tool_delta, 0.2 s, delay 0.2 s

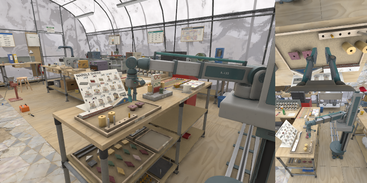R -35 298 890, 0 100 1, -70 1 -71, 25. Base. Camera 1294, 0 27 96, 100 0 0

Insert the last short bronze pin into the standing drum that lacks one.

R523549528499501492500 B500500500
